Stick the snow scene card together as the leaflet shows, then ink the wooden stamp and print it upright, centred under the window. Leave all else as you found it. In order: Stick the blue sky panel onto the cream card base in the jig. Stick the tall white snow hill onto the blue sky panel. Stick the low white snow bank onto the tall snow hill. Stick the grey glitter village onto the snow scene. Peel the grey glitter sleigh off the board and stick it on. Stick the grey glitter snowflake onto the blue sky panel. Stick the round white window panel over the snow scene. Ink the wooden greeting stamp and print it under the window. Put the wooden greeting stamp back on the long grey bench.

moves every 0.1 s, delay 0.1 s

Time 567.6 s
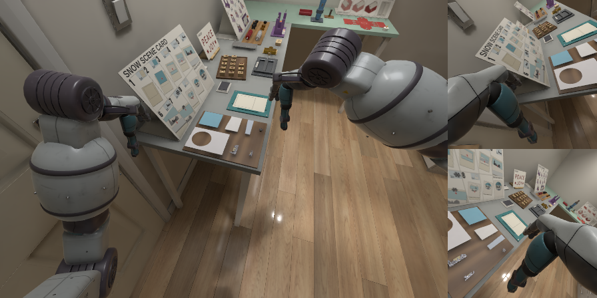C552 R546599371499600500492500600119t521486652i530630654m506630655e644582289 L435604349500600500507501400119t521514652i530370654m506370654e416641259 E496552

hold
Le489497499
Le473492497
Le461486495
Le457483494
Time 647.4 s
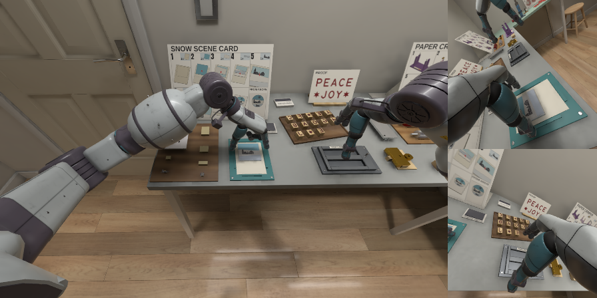C550 R591600347499600500527500596119t521486652i530630654m506630655e655583237 L524626361500600500400500495077t521507654i522374654m509446593e401607317 E517551

hold
L495498499
L489496497t500493501i500502500
L482496496499500499500t500489501i500505500
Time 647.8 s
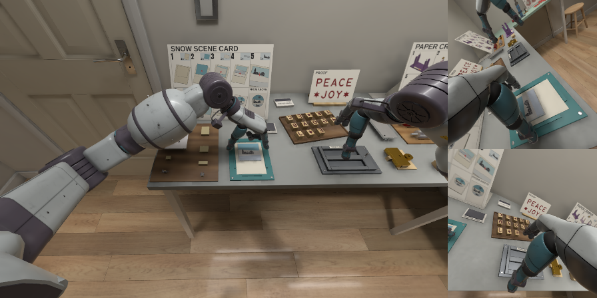C550 R591600347499600500527500596119t521486652i530630654m506630655e655583237 L523626360500600500400500495082t522514652i522376655m509446593e399606317 E517551

L478498494t500487501i500507500
L475500494499500500500t499489500i499506498
L472500493t499490500
L470500493t500489500i500505499
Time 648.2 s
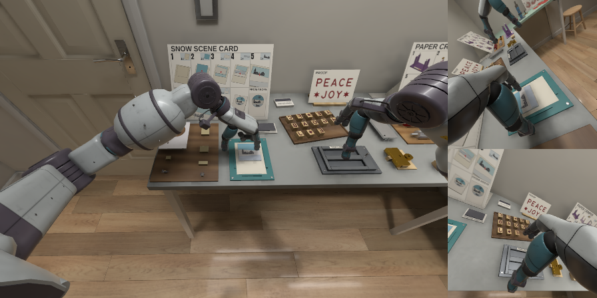C550 R591600347499600500527500596119t521486652i530630654m506630655e655583237 L516625358501600500400501495063t522500653i522387656m509446593e393605314 E517551

L468500492499500500500t501490499i500506500
L468500492t501490492i500509496
L468500492t502489484i501510490
L469500492499500500500t502490482i502510486
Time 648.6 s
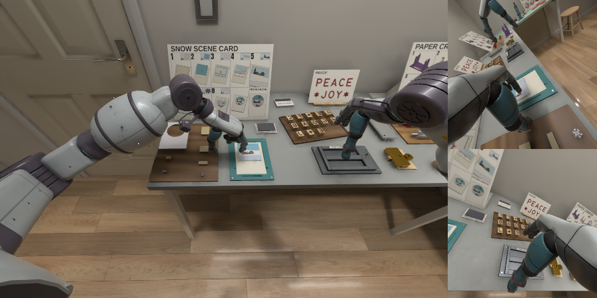C550 R591600347499600500527500596119t521486652i530630654m506630655e655583237 L502625355501600499400501495042t522484649i522397652m509446593e378601305 E517551

L468500493i503509485
L468501492498500501500t500494495i502509490
L468500493t500493499i502509496
L468500492t500490499i501509499
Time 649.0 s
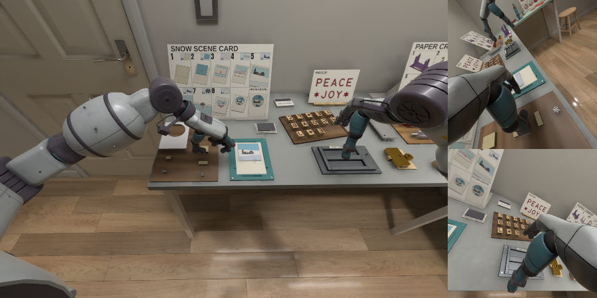C550 R591600347499600500527500596119t521486652i530630654m506630655e655583237 L489625351501600498400501495026t524474634i525410635m509446593e366595298 E517551

L468500492499499500500t500493500i500505500
L468500492t500495500i500504500
L468500493499500500500t501503500i501505499m500500498
L469500492i500501500m500500499
